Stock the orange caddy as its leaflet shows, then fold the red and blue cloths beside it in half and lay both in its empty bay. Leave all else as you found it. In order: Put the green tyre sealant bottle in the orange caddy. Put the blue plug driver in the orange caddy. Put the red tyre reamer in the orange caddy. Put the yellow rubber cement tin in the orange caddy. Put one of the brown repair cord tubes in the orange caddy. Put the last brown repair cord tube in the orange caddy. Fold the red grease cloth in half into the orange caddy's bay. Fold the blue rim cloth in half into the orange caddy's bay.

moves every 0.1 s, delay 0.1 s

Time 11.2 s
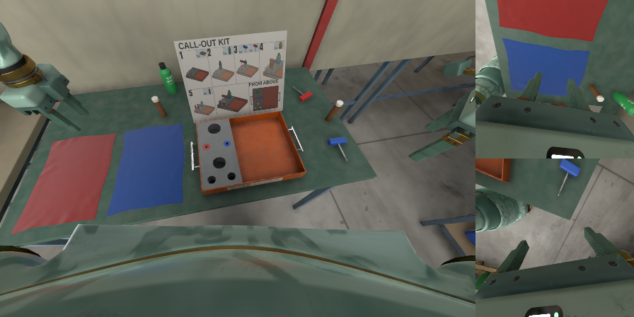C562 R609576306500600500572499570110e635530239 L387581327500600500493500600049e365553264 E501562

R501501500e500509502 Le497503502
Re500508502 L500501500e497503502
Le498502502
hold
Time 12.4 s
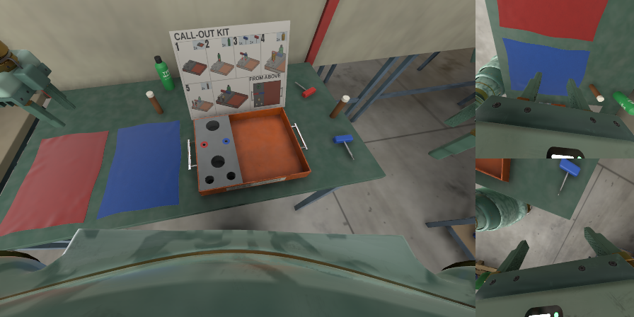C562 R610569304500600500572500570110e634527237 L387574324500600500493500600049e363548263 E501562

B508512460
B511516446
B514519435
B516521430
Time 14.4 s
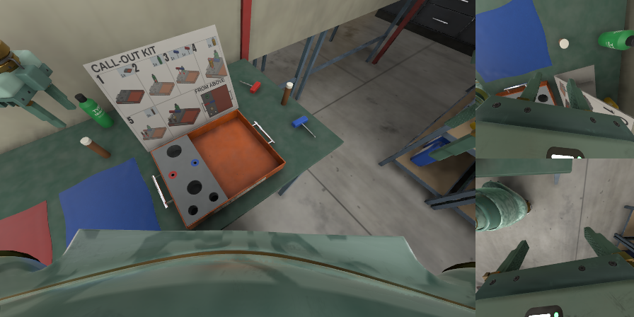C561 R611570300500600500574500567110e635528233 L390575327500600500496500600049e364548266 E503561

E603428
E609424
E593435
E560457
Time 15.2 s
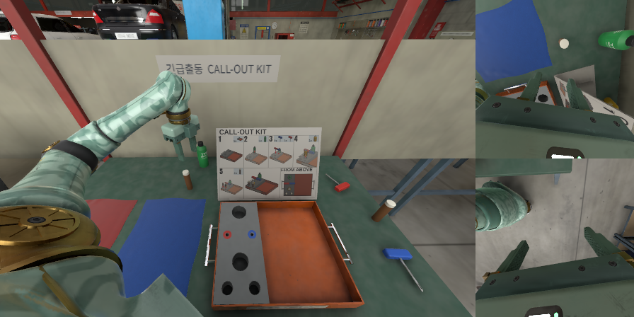C538 R628577223500600500598500518110e612534154 L454581363500600500549500587049e399555324 E535538

hold
hold
L499502506499495498535
L497504514498487495500e500499500
L496508528497477490500e500500500
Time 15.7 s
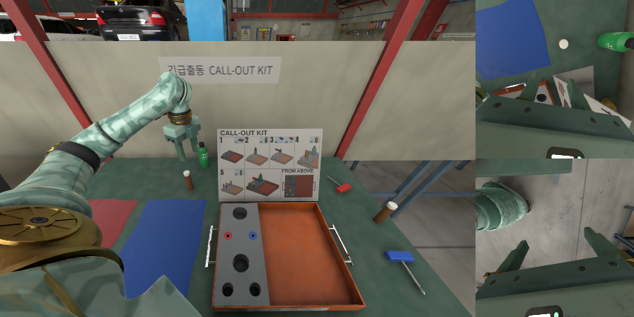C538 R628577223500600500598500518110e612534154 L453582366503600498542500591083e400555325 E535538

L495510539497468486500e503505501
L494513546498463484500
L494515549500461483500
L493519549503460482500
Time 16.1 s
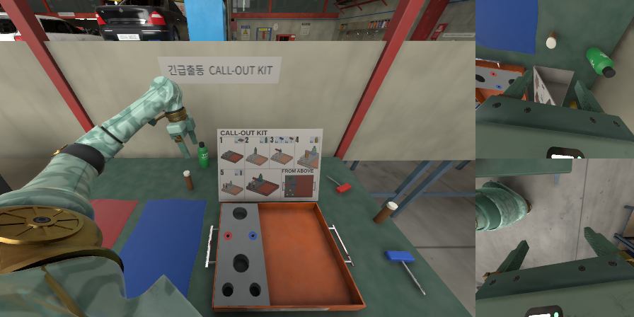C538 R628577223500600500598500518110e612534154 L451588384525597501493500600084e402559325 E535538

L493522549505460483500
L492524548508461484500e504526492
L492522545509463486500e505526491
L493517535509471490500
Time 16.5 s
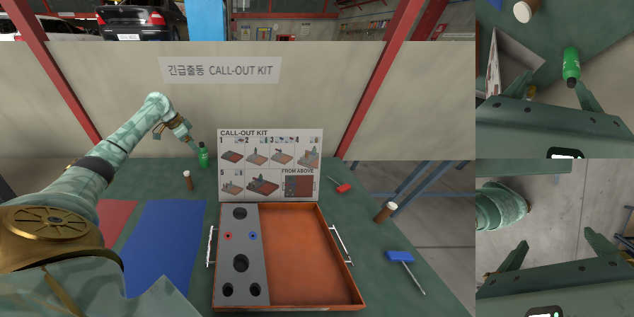C538 R628577223500600500598500518110e612534154 L448597403539588527442501582084e404569323 E535538

L495510523507481494500
L497505511504491497500
L499502504502496499500
hold
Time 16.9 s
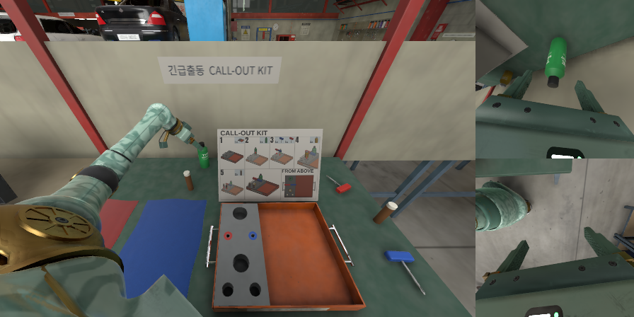C538 R628577223500600500598500518110e612534154 L447600410538584539429500570084e405572321 E535538

hold
L503506503
L507514507500500500490
L512523511
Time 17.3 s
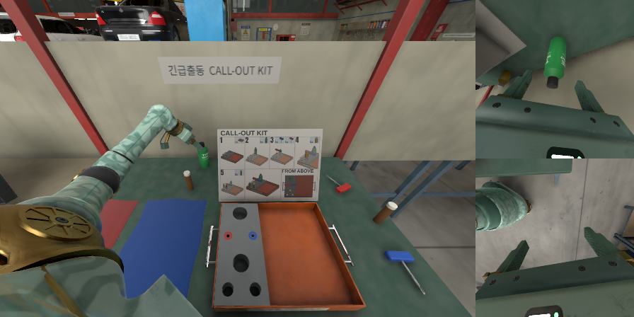C538 R628577223500600500598500518110e612534154 L448603411538584539429500570074e407574322 E535538

L515528514
L515529514
L513527512
L509521509
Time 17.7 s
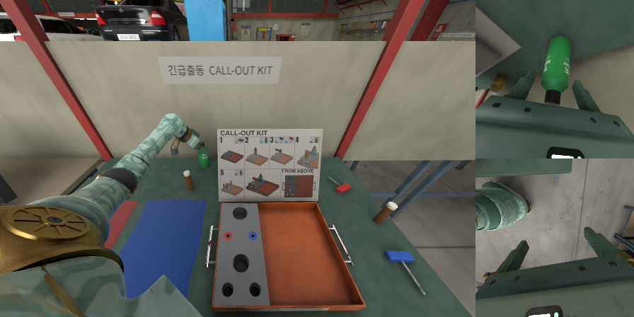C538 R628577223500600500598500518110e612534154 L454615417538584539429500570074e417577325 E535538

L507514506
L504506503
L501502501500500500460
L499500500500500500460
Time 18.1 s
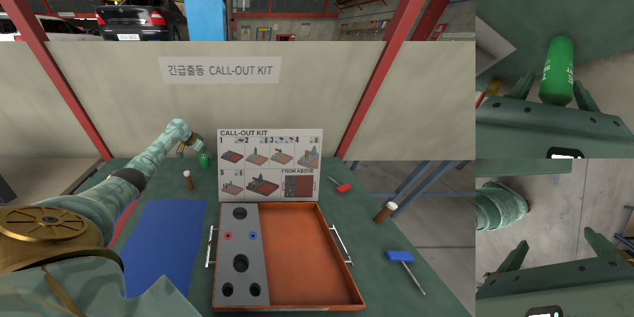C538 R628577223500600500598500518110e612534154 L456619418538584539429500570072e420578326 E535538

L499499500500500500460
L500500500500500500460
L500498500500500500490
L500493500501500500490
L500484499501500500490
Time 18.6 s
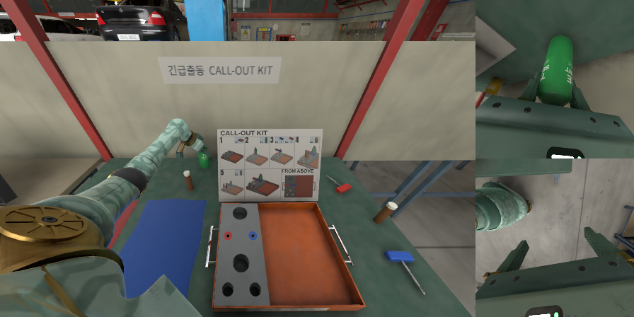C538 R628577223500600500598500518110e612534154 L456618419538584539429500570049e420578326 E535538

L500471496500501500500
L501462490500503500500
L506466475500507500500
L510476458500512500500
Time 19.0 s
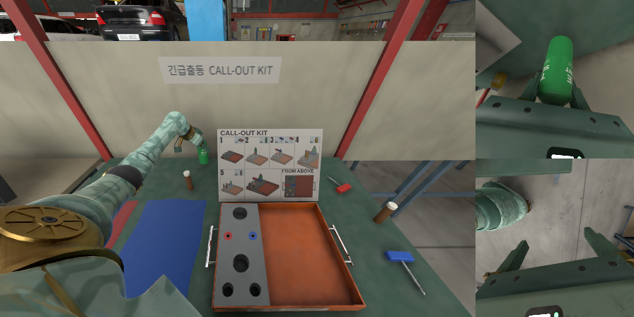C538 R628577223500600500598500518110e612534154 L457607416539584538431499572049e414575325 E535538

L513485443499516500500
L515490435499518500500e464502474
L516493431499519499500e467501474
L516494431499520499500e470498475
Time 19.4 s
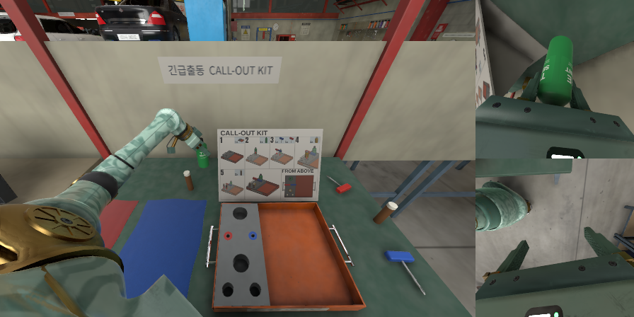C538 R628577223500600500598500518110e612534154 L462601392546584530447499585049e400576315 E535538

L515494431499520500500e475497477
L515494430499520500500e479498478
L515494430499520500500e483499480
L516494432499520500500e487500483
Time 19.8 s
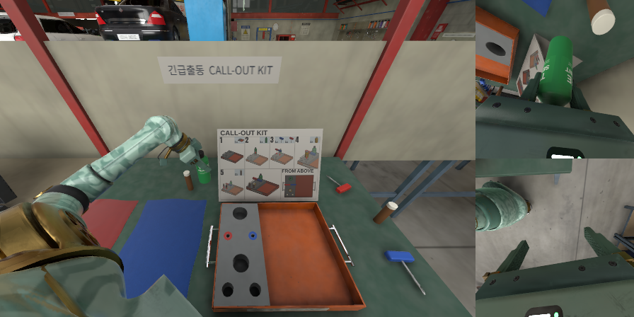C538 R628577223500600500598500518110e612534154 L468599364552584516472499596049e390575305 E535538

L521493439499519500500e494498493
L529492448499519500500e501494507
L541492463499519500500e514490526
L550492476499518500500e530495538
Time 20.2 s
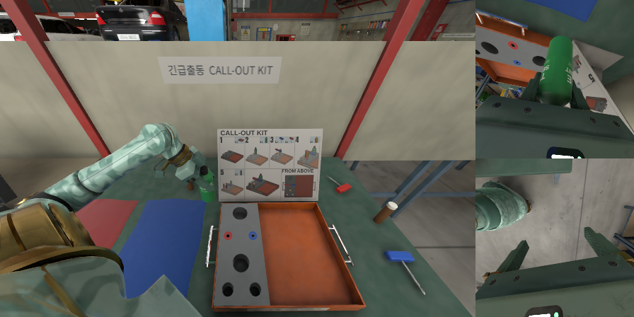C538 R628576223500600500598500518110e612534154 L478596341554584502499499600049e391573308 E535538

L553493486499517499500e543507538
L551498490499515499500e550517530
L538509493500511499500
L522519495500506499500
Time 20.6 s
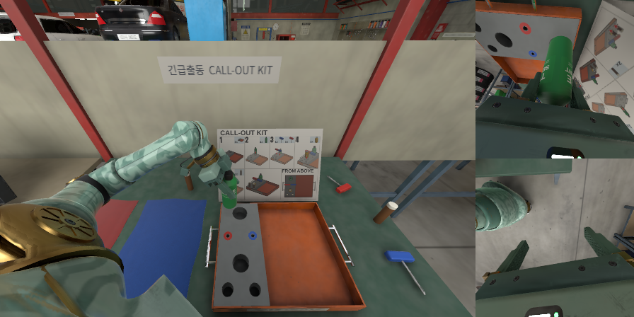C538 R628577223500600500598500518110e612534154 L499595335553584488522500598049e408578320 E535538

L508522497
L502517499500501500500
L500509500
hold
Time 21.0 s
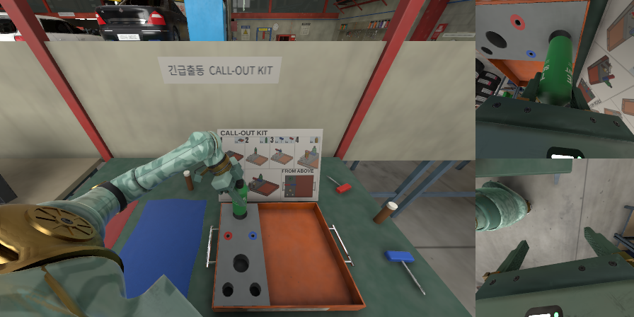C538 R628577223500600500598500518110e612534154 L503603334553584486525500597049e411583318 E535538

hold
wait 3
L499501499
L498503498
L498504497
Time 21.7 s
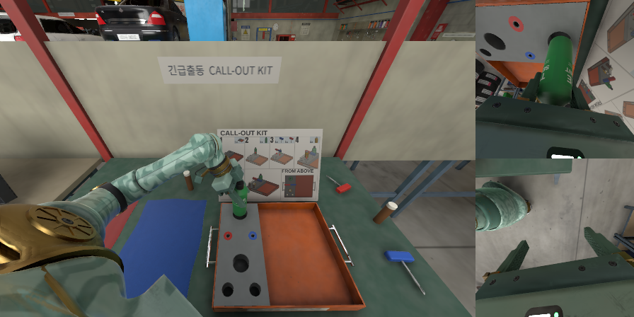C538 R628577223500600500598500518110e612534154 L503604334553584486525500597049e410584317 E535538

L499504498
L502504499
L503504499
L502504499
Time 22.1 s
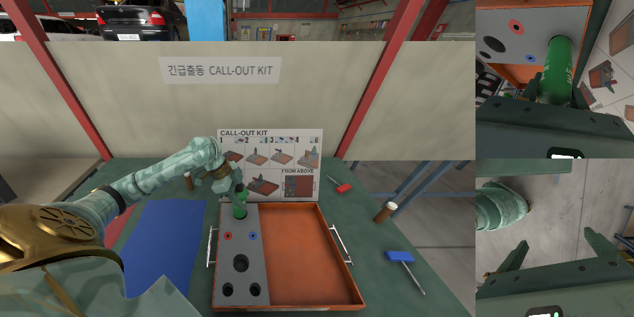C538 R628577223500600500598500518110e612534154 L503607334553584486525500597049e411585316 E535538

L499504499
L498504500
L499505500
L500505500
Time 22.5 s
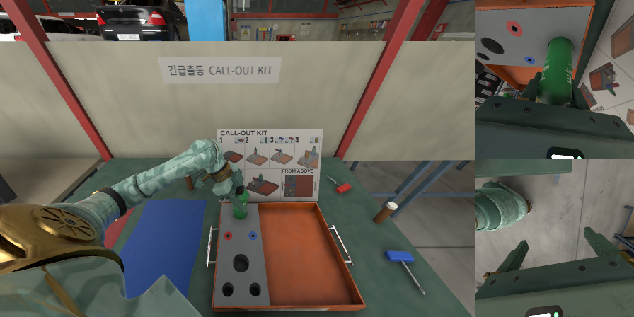C538 R628577223500600500598500518110e612534154 L503609334553584486525500597049e410586315 E535538

L500505499
L499505499
L499505500
L499505500e502506496
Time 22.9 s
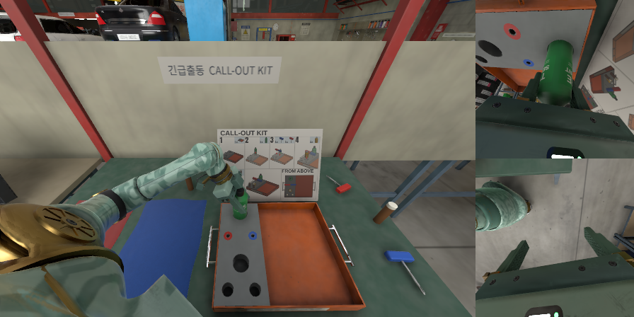C538 R628577223500600500598500518110e612534154 L503611333553584486525500597049e410587314 E535538

L500505500
L500505499
L500505499
L499505500
